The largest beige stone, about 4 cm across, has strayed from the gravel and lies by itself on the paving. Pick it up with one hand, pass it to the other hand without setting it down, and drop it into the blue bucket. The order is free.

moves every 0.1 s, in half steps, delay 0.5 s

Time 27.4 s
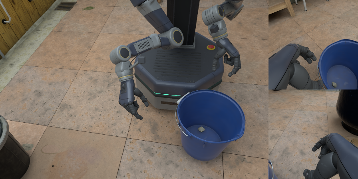C548 R494667368552583478460501408034t515513625i516581626m507544574r490540566l479539559e531645453 L582661409475590464411493545052t515487625i523420626m506420625r490460566l479461560e613640500

hold
hold
hold
hold
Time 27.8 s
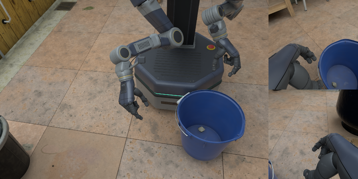C548 R494667368552583478460501408034t515513625i516581626m507544574r490540566l479539559e531645453 L582661409475590464411493545052t515487625i523420626m506420625r490460566l479461560e614640500

hold
hold
hold
hold
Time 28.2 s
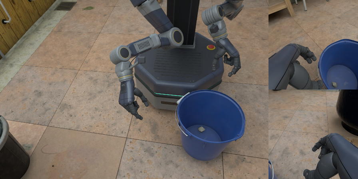C548 R494667368552583478460501408034t515513625i516581626m507544574r490540566l479539559e531645453 L582661409475590464411493545052t515487625i523420626m506420625r490460566l479461560e614640500

done
